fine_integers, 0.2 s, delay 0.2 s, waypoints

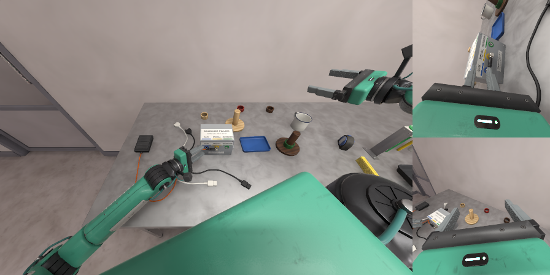R 372 -571 385, 96 15 -22, 19 -96 19, 110. L 461 -158 108, 34 -92 -18, -27 9 -96, 24. Camera 124 -34 604, 61 -27 -75, -40 -91 0
37236,-57103,38517,23921,4256,19442,11000,46113,-15753,10796,-6770,22553,-19589,2394

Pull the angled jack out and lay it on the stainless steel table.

37211,-57076,38552,23904,4266,19446,11000,45979,-16165,9735,-5944,22671,-19557,2394
